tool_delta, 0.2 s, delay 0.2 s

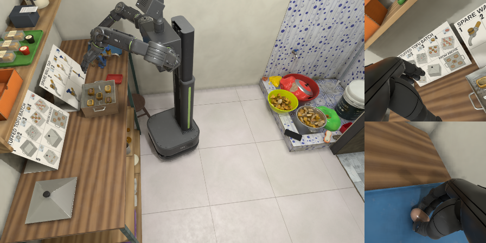R -761 1244 1726, 0 100 0, -73 0 69, 17, tips 13 25 105, 20 55 105, 6 55 105, -8 34 55, -18 33 49. L -476 829 993, 0 100 0, 91 0 42, 81, tips 13 10 103, 18 -89 104, 3 -90 105, -11 -90 102, -24 -88 86. Base. Camera 1266, 0 80 60, 100 0 0

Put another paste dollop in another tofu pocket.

R513488470500500497483t500507499i500496499m500495500r500500498l500500498 L500500500 B500500500
